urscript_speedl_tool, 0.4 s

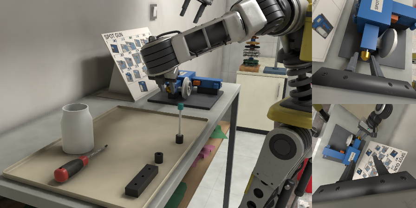R 132 56 1279, -40 90 -16, -86 -43 -28, 54. L 49 330 1188, 22 82 53, 92 1 -39, 34. Base. Camera 391, 0 31 95, 100 -1 0

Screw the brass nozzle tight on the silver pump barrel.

speedl(in_tool([0.000, 0.000, 0.000, 0.00, 0.00, 0.00]), a=5) # right
rq_move(130) # right
speedl(in_tool([0.001, -0.004, 0.001, -1.42, 0.01, -0.99]), a=5) # left
rq_move(176) # left
set_base([0.000, 0.000, 0.000])
